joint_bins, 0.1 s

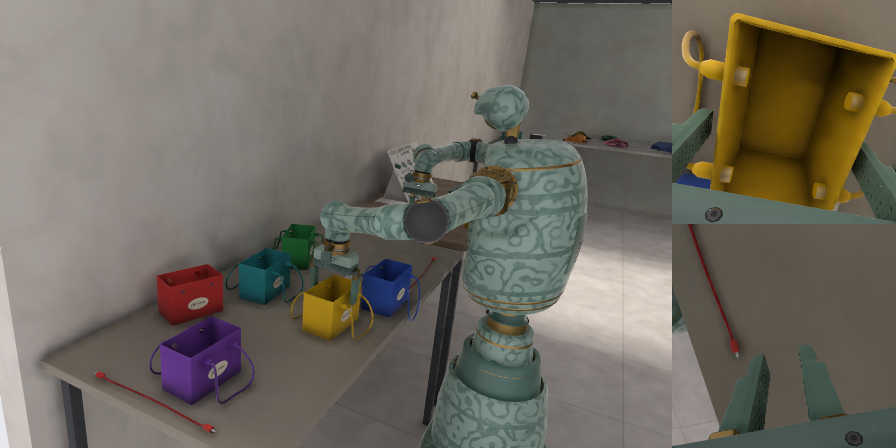R joints 96 53 -90 126 -119 96 134, 396 -171 162, 0 17 -99, 100 0 1, 26. L joints 99 84 -106 112 -123 90 89, 393 445 93, 0 0 -100, 100 -4 0, 110. Torso joints 302. Base. Camera -164 1529 688, 44 -84 -31, -88 -48 6

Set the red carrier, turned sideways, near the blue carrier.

128 128 128 128 128 128 128 59 132 130 132 130 127 137 124 255 128 128 128 128
